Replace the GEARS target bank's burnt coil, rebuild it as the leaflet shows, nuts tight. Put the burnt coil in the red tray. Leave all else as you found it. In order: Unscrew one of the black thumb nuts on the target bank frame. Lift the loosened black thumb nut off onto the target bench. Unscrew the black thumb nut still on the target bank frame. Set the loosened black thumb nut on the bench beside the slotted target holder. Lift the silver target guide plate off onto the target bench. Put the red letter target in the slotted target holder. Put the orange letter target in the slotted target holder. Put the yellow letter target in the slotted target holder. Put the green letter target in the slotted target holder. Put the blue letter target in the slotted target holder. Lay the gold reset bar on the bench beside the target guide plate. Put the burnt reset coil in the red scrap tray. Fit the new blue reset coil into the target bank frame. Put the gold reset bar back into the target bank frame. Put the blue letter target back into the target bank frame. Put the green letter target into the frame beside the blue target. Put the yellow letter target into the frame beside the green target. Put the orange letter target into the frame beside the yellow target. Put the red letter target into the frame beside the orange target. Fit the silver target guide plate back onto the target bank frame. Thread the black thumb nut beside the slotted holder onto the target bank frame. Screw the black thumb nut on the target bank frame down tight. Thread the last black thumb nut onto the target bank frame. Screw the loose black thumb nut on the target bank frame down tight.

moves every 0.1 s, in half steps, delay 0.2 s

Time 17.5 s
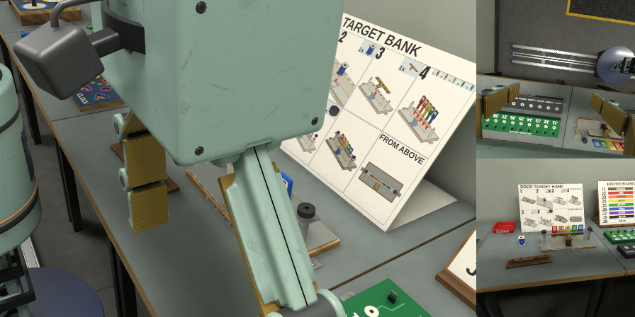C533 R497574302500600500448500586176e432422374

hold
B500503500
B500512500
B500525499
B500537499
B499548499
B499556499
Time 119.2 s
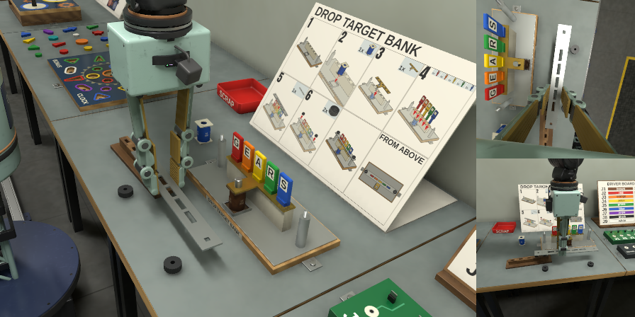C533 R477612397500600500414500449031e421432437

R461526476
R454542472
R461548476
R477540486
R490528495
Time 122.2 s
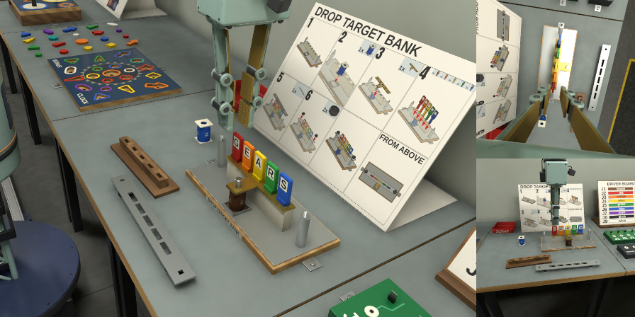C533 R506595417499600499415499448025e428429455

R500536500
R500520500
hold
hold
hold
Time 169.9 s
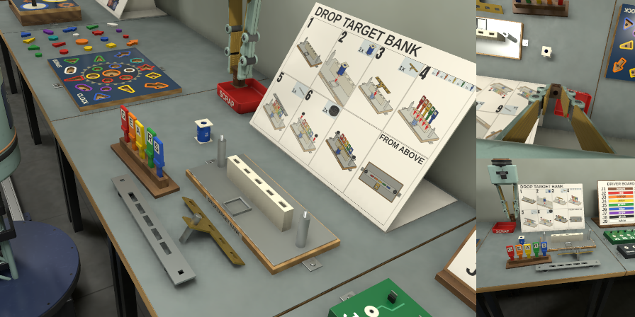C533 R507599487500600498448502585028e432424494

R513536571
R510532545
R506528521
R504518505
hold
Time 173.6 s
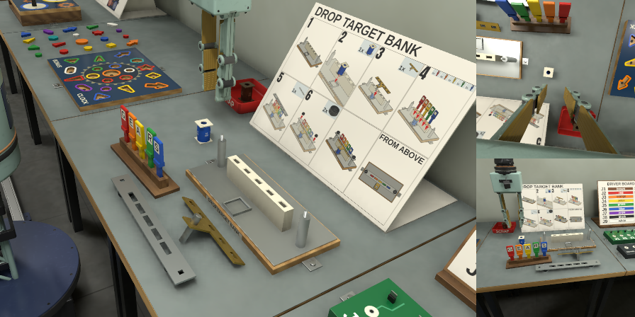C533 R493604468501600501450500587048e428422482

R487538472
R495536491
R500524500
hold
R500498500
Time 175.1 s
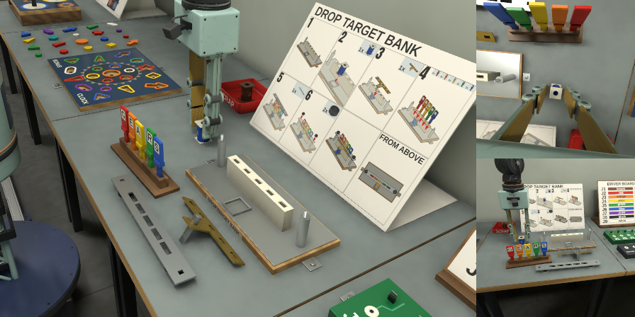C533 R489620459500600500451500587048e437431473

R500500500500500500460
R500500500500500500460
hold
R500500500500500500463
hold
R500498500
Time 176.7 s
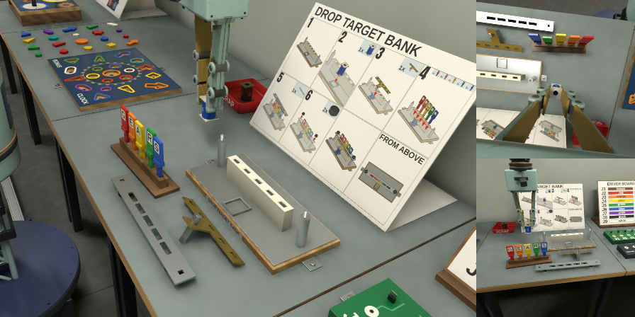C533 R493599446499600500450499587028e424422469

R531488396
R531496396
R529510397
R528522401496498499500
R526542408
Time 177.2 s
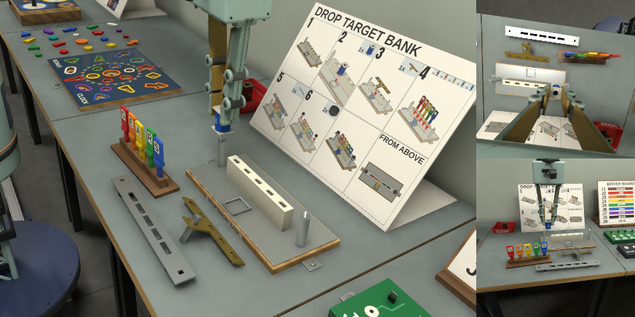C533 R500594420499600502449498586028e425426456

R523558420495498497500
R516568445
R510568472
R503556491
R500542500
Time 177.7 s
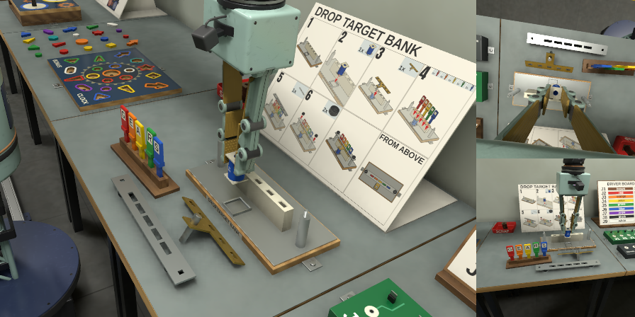C533 R506604399499600501448498585028e433439442

R499522502
R501508502
hold
hold
R500512500
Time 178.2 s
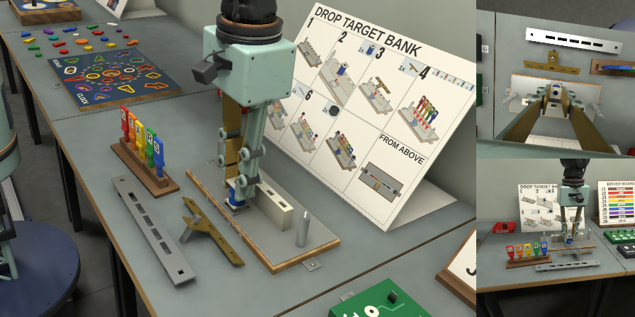C533 R507614398500600499448501585028e437443439

R500522500
hold
R500506500
hold
hold
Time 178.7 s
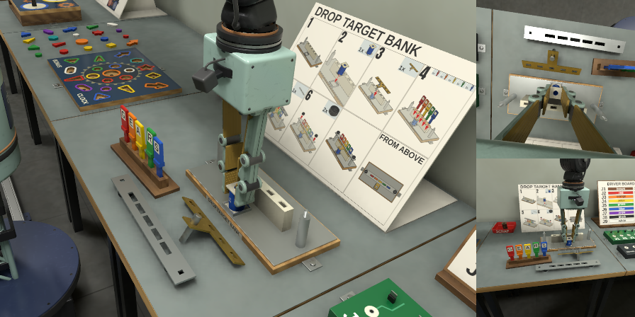C533 R507616398500600499448500585028e438445439

R500500500500500500516
hold
hold
hold
hold
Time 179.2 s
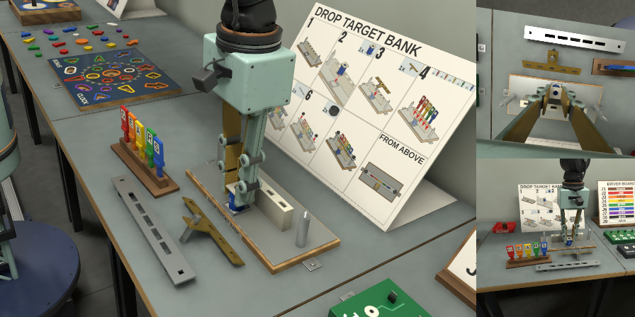C533 R507616398500600499448500585032e438445439

hold
R500496500
R500474500
R498450501500500500486
R492446494498500507500
R488462487492500515500
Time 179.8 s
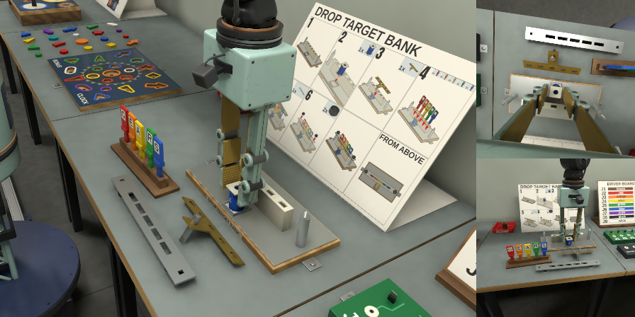C533 R507613398500600499448501585044e438444439

R483480480488500522500
R478484477484500528500
R475488472480500531500
R475492472479500534500
R472494471479500534500
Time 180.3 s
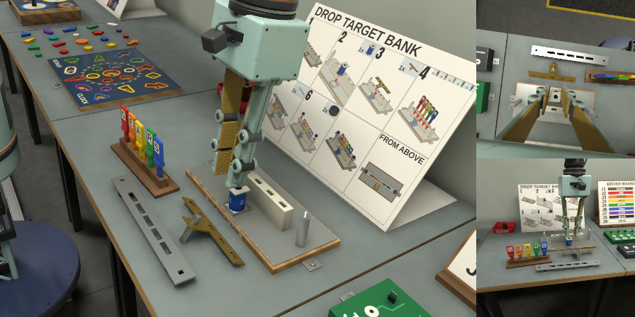C533 R503605393485598491448500585030e438442443

R472496471479500534500
R475500472479500534500
R478502475480500531500
R480512477484498524500
R482520482487498519500
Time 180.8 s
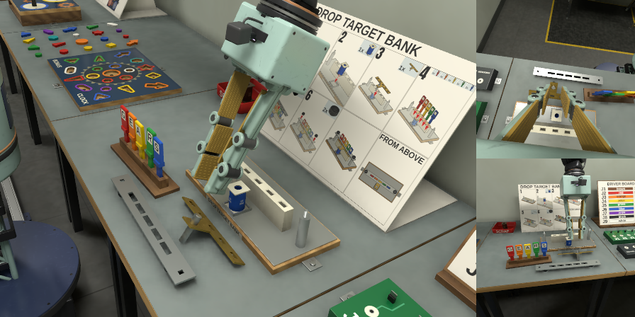C533 R496603386460588476448500586030e448451445

R488526489
R497532497495500506500
R499522498
hold
R498500501
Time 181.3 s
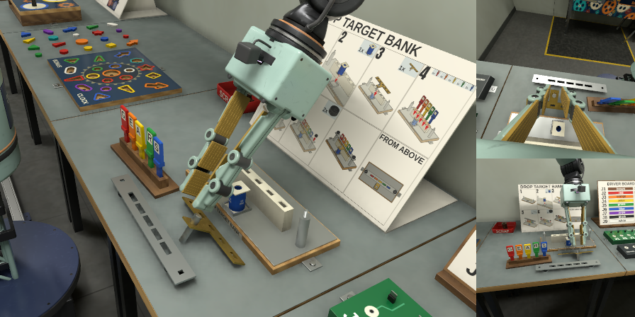C533 R493609383451582470448500585030e455460445

hold
R500502500
R499508498
R499516498500498500500
R499530498
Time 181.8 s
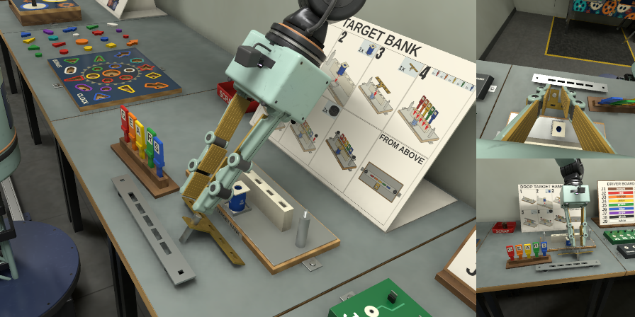C533 R493610383451582470448500585030e456461445

R500538500
R500536500
R500526500
R500514500
hold
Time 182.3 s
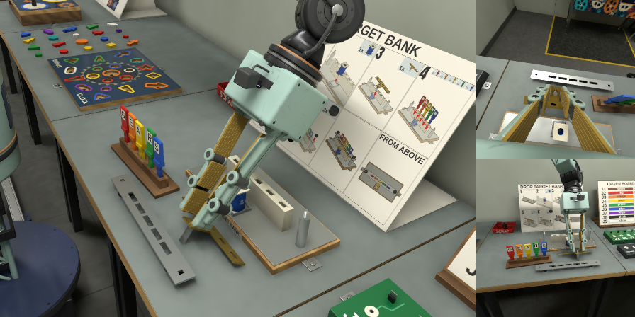C533 R493617383451581469447500585030e458465444

hold
R500498500500500500470
hold
hold
hold
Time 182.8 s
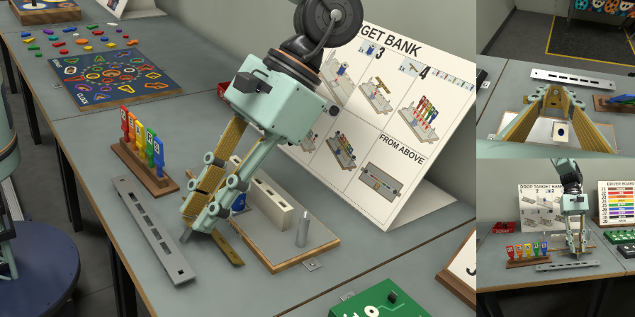C533 R493618383451581469447500585030e459466443

hold
hold
R500498500
R500488500
R500474500501500498500
R503456503505500490500
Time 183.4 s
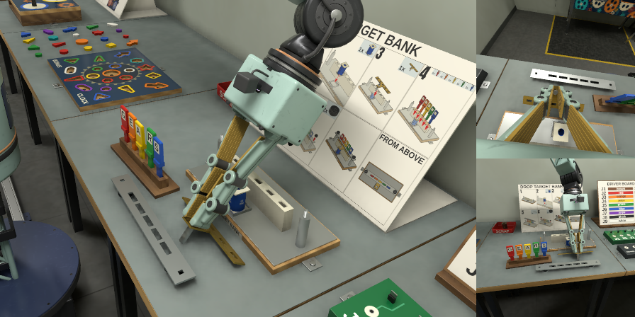C533 R493618383451581469447500585012e459466443

R506444506511500482500
R510440512516502476500
R513446515520502471500
R520452519520502471500
R524454524520500469500
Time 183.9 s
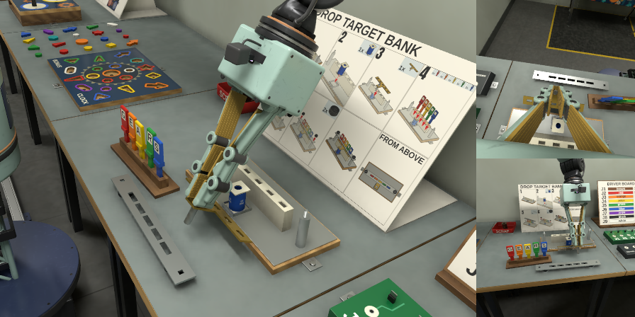C533 R494608384460588474447501585012e450454444

R530460530522500468500
R529466533522500468500
R531474532520502471500
R531482532517502474500
R530496529514500479500
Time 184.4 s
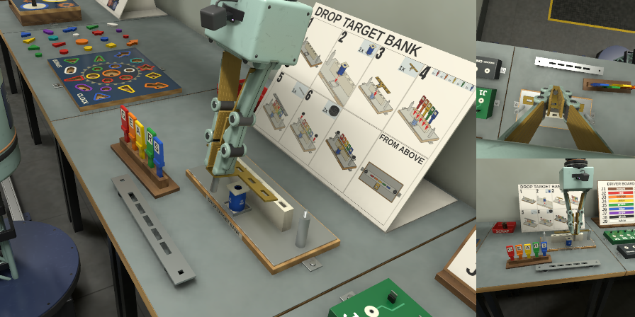C533 R500597391484598489447501585012e435439444

R526510523512500484500
R517526516
R507532508
R501522502
hold
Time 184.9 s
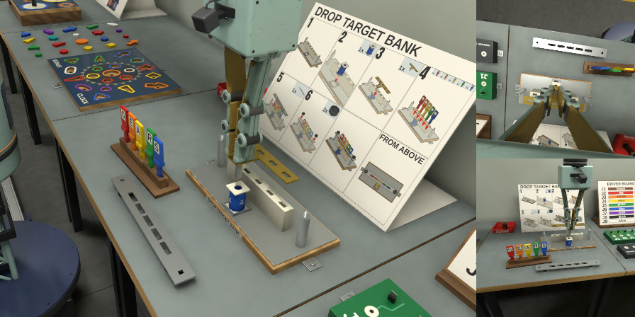C533 R507597397499600500448500585012e431436443

hold
hold
R500510500
R500520500
R500534500
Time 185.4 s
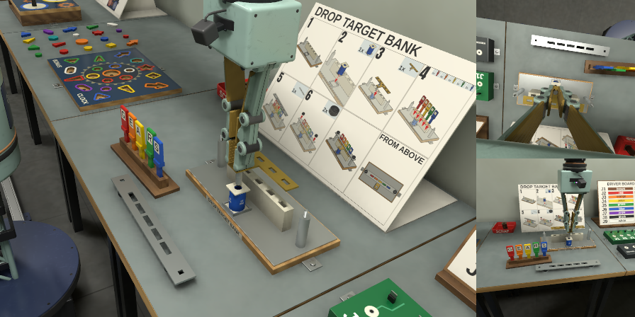C533 R507600398500600500448500585012e431437442

R500540500
R500538500
R500528500
R500514500
hold
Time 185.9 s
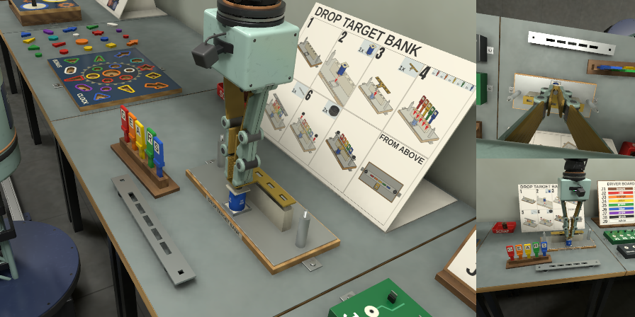C533 R507609398499600500448500585012e435441440

hold
hold
R500500500500500500512
hold
hold
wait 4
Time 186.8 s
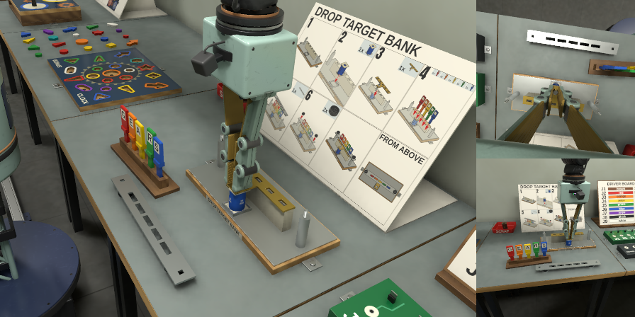C533 R507611398500600500448500585012e436442440

hold
R500496500
R500478500
R498456501500502500506
R485446507500514500500
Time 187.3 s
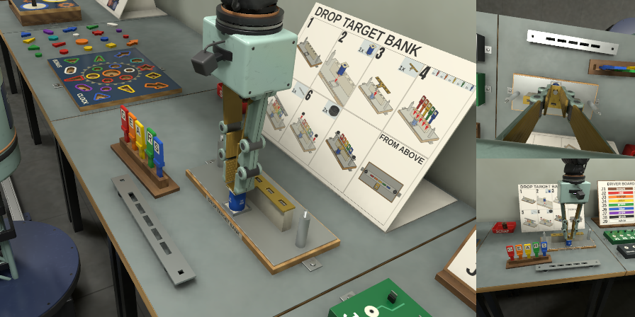C533 R507610398500600500448500585024e436442440

R473450515500532500500
R458462521500550500500
R453472525501564502500
R449478524501570502500
R449482526502572501500
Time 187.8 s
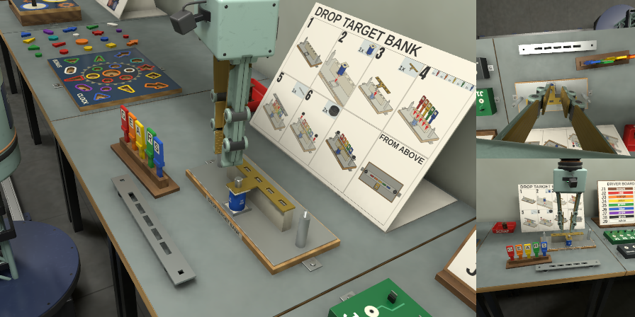C533 R500598401501600499472501596030e428433444

R446484527502572501500
R447486527501572502500
R447490527501572502500
R446490527502570501500
R447494525503568503500
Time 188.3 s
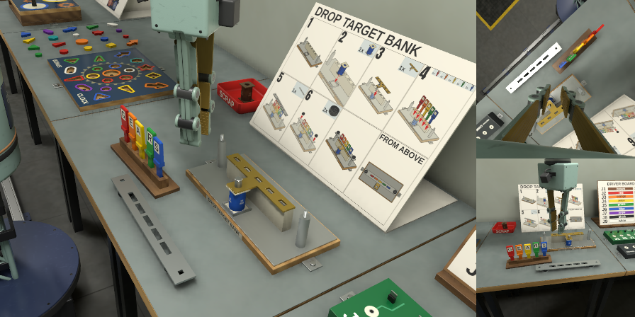C533 R487594408501600499536501593030e418424449

R449498524503564503500
R453506523501552504500
R456514522501536502500
R473524515501518502500
R491530505
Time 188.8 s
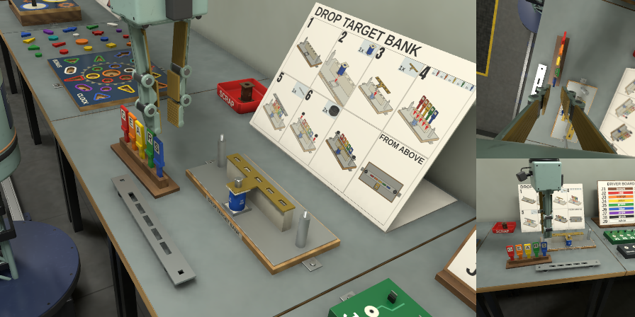C533 R474594414500600499579500561030e411418453

R500522500
hold
hold
hold
R501508498
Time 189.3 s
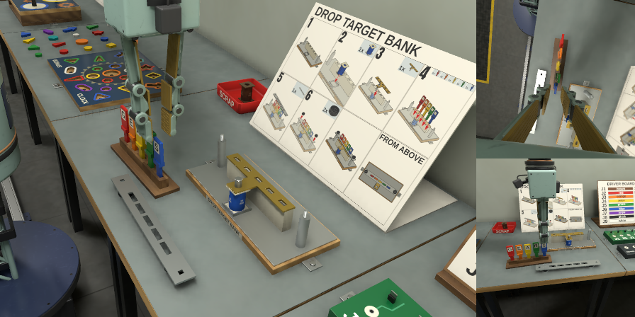C533 R472599415500600500582500558030e412419452

R501516498
R501528498
R500534500
R498532501
R500524500
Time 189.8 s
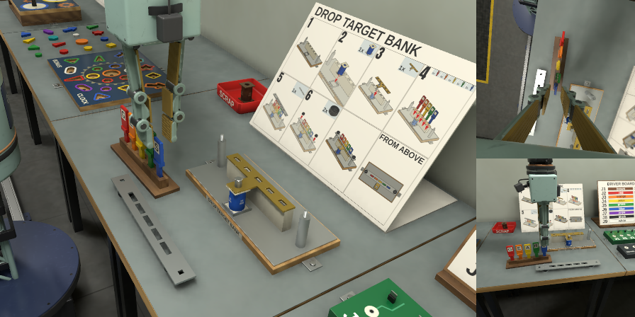C533 R472602415500600500582500558030e414421451

hold
R500502500
hold
R500500500500498500470
hold
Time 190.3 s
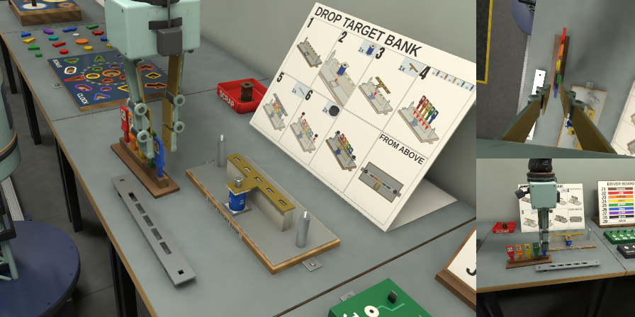C533 R472607415500600500582500558030e417423449

R500500500500500500500
hold
hold
hold
hold
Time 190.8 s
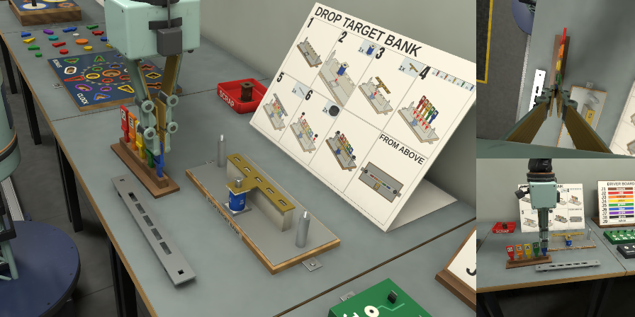C533 R472607415500600500581500558005e417423449

hold
R500482500
R500452500
R507434496
R524442489
R547458475501502502500
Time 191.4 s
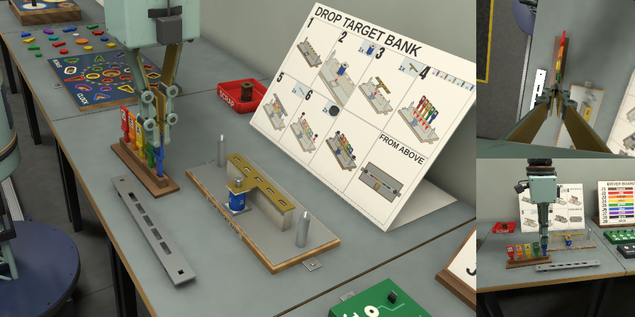C533 R472600415500600499581500558004e414421451

R569464464
R583468458500504500500
R591472455
R592476453499504498500
R594482452499504496500
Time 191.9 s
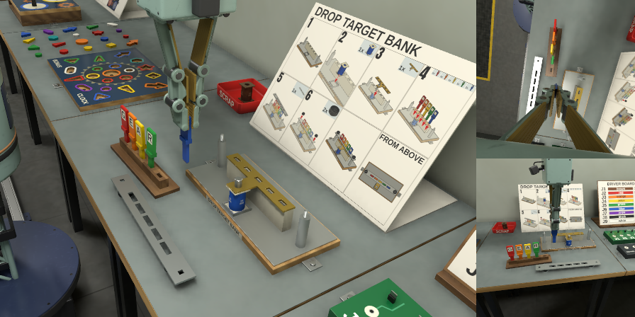C533 R487589407498600500583501556004e415421451

R594486452499504496500
R593490455499504496500
R591494455
R585502457499502496500
R573510465497502497500
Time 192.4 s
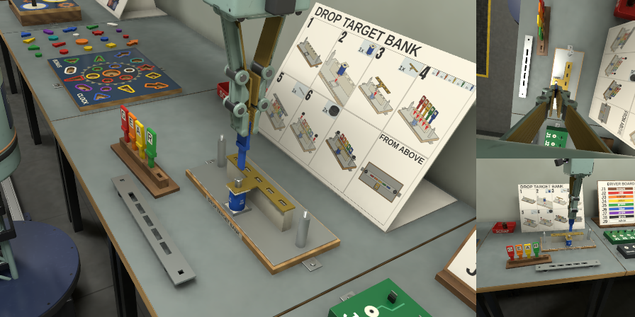C533 R510584395498600501585501553004e427432445

R556520472
R537532484
R517540493
R506536498
R500518500
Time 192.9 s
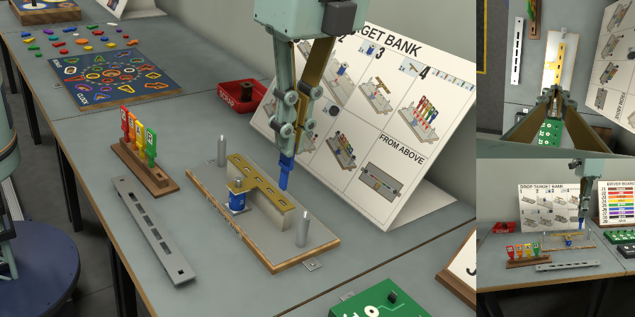C533 R524589388498600500585501553004e438444440

hold
hold
hold
R500512500
R500522500
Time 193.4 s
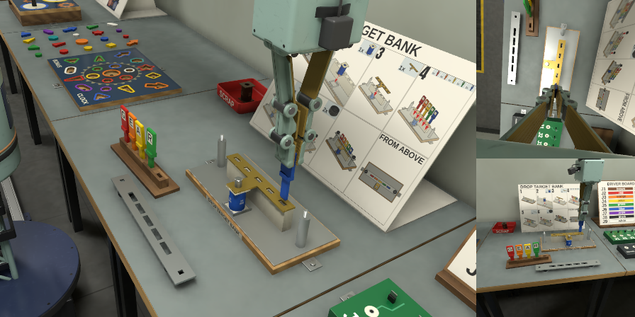C533 R525592388500600500585501553004e439445439

R499538498
R500546500
R500548500
R500538500
R500520500
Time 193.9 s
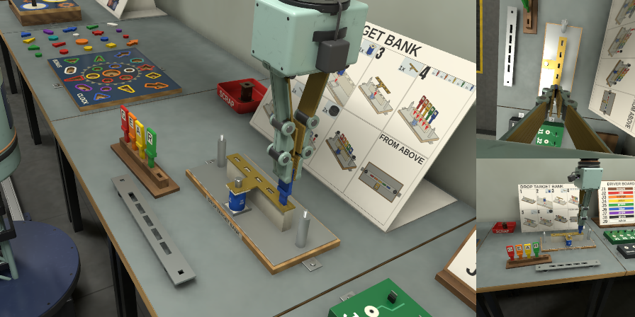C533 R525600388499600500585501553004e441448438

R500506500
hold
hold
R500500500500500500518
hold
hold
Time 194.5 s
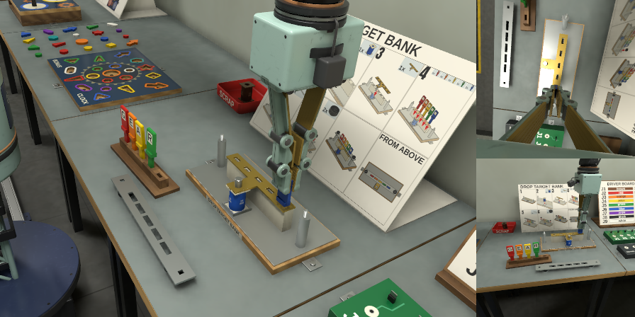C533 R525604388499600500585501553004e443450437

hold
hold
hold
R500486500
R500458500
R490440507500500500506
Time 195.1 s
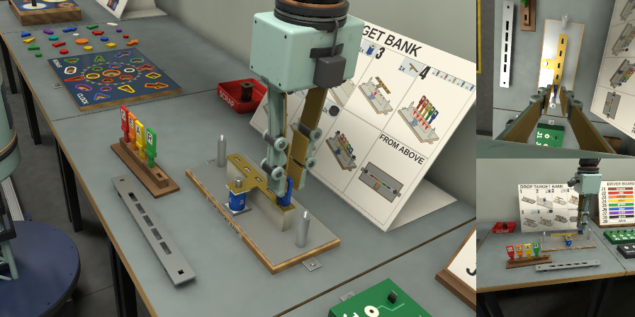C533 R525604388499600500585501553024e443450437

R472446517
R447462531
R424472544502498499500
R408478553
R402484557501496502500
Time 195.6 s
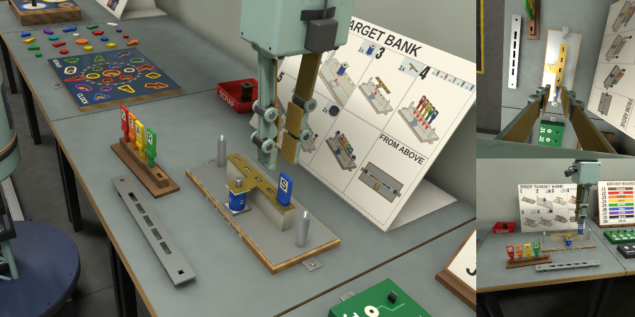C533 R519593391500600499585500553030e435441441

R403492559501496504500
R403494559501496504500
R401498558503496503500
R402500557504496505500
R404508557504496505500
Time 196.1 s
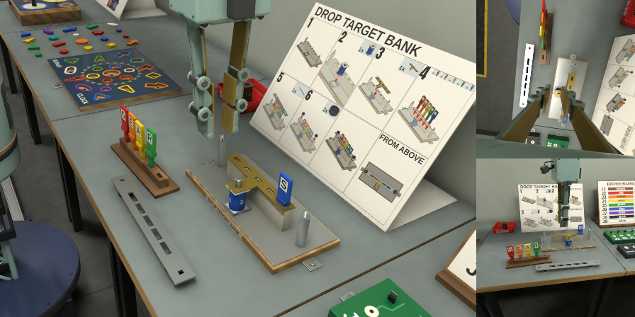C533 R495589405502600499583499555030e419424450

R410512555
R422518547501498504500
R440526535501498504500
R463534522
R484536509
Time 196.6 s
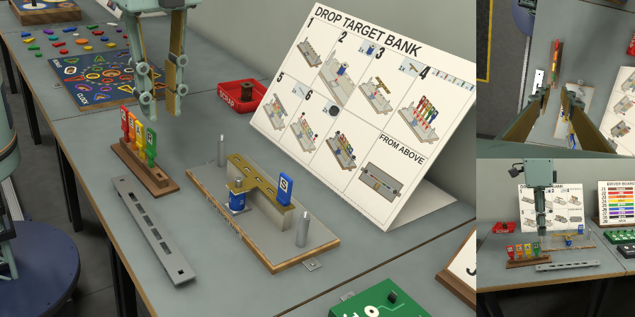C533 R472591419502600499582499557030e407415457

R496528501
R500516500
hold
hold
hold
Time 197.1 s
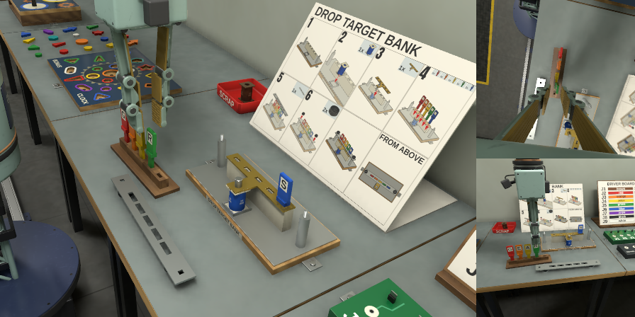C533 R467599422500600500582500558030e409416456

R500518500
R500538500
R502544499
R502532499
R500516500
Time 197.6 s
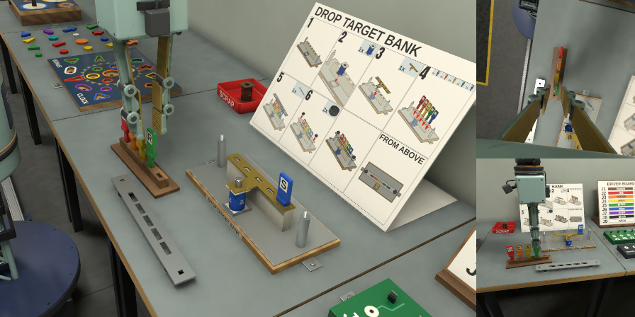C533 R467604422500600500582500558030e412418455

hold
hold
R500498500500500500470
hold
hold
